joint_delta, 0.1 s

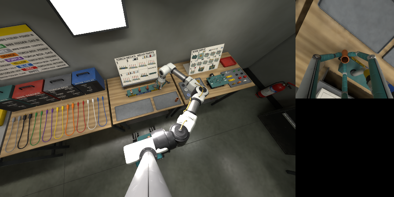R joints 72 56 -77 80 -100 85 108, 569 -341 57, 0 0 -100, -9 100 0, 25, tips 0 -18 200, 16 9 200, -17 10 199. Torso joints 391. Base. Camera 49 -28 1073, 38 -11 -92, -30 -95 0

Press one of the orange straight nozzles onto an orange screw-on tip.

R507502502504502509501483t500510497i490494497m510494497 B500500500
